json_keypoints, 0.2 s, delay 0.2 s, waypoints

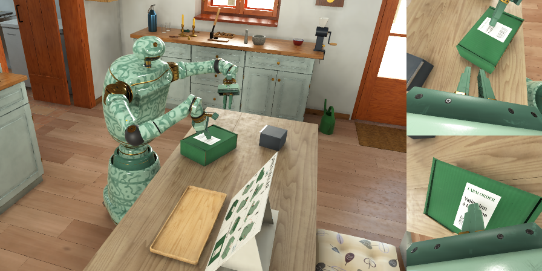R 584 -113 99, 21 39 -90, 38 -88 -29, 0. L 568 115 171, 28 -64 -72, -96 -20 -19, 16. Base. Camera 1263 -1426 893, -42 78 -47, 87 49 4
{"right": {"points": [558.6, -160.1, 206.7, 580.5, -104.5, 102.2, 588.0, -122.0, 96.3]}, "left": {"points": [534.7, 192.3, 257.3, 550.3, 111.7, 167.9, 585.2, 119.1, 174.7]}, "base": [0.0, 0.0, 0.000]}

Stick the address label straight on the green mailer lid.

{"right": {"points": [535.0, -154.8, 198.1, 557.1, -99.4, 93.5, 564.7, -117.0, 87.7]}, "left": {"points": [535.4, 194.1, 257.5, 550.9, 113.4, 168.2, 585.8, 120.9, 174.8]}, "base": [-0.2, 0.5, 0.000]}
